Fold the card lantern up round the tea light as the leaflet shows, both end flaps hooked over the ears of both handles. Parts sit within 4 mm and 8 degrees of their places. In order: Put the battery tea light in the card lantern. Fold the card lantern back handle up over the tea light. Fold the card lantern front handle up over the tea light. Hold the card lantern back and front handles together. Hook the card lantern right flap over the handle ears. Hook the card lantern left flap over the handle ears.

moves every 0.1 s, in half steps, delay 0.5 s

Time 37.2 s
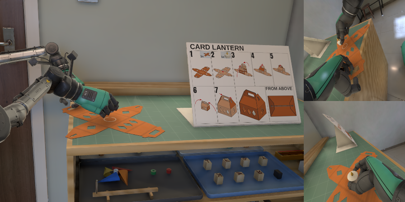C517 R470582488526565572594500466021t515521624i515570625m506544568r490541560l478541555e421557378 L429591516500600500418500558013t517472607i517433608m506456574r490459565l478460559e332553510

R496520492500502502500e510494494 L528472504
R494518494e506498496 L508492500
R496510496
hold
hold
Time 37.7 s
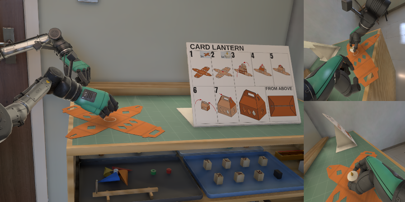C517 R469583487526564572594500466021t515521624i515570625m506544568r490541560l478541555e423555377 L439573518514598489419518556012t517472607i517434608m506456574r490460566l479461560e340552512

hold
R506506504
R512512510e506488512
R514514510e510482514
R510514508498500500500e510484510
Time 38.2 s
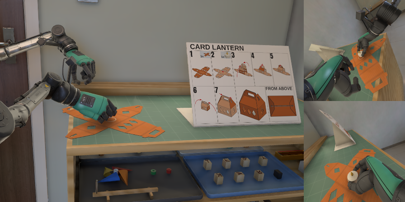C517 R468586486526565572594501465021t515521624i515570625m506544568r490541560l478541555e424555377 L440572518515598489419519556012t517472607i517434608m506456574r490460566l479461560e341553512

R504514504e508488506
R502510500e508492502
R500506498e504494500
L500500500
hold
Rt499506499i500494499m500500499l500500499
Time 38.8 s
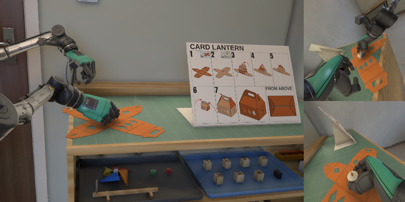C517 R471589488526565571594501465021t515521624i515570625m506544568r490541560l478541555e425552379 L440572518515598489419519556012t517472607i517434608m506456574r490460566l479461560e341553512

Rt499507499i501493499r499501499
R500500500m500500498r499501498l500500498
Rm500501498
hold
Rm500500499r500501499l500501499
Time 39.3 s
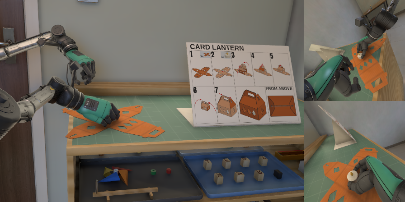C517 R471590488526565571594501465021t516521624i515569625m506544567r490541560l478541554e426551379 L440572518515598489419519556012t517472607i517434608m506456574r490460566l479461560e341553512

R500500500
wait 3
Rt499505499i500495499
Rt500501500i500499500
Rt500499500i500501500
Rt500499500i500501500
Rt500498500i500502500
Rt500497500i500503500
Rt500494500i500507500m500500502r500499502l500499501
Rt500496500i500507500m500499505
Rm500500506r500497504l501498503
Rm500500506r500497504l501499503
Rt500499500m500500504
Rm500500503r500500502l500500502 L506498496
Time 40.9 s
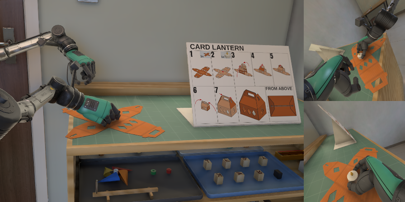C517 R471590488526565571594501465026t515518624i515573625m506544565r490543558l478542552e426551379 L440572518515598489419519556012t517472607i517434608m506456574r490460566l479461560e341553512

Rr500500502l500500503 L518496490
R500502498l500500503 L546492478496498496500
R500502494r500501501l501500504e508494494 L572488466494496492500
R496502486r500501501l501500504e512496484 L590484459494496490500
R494498476r500501501l500500504 L598482455494496490500
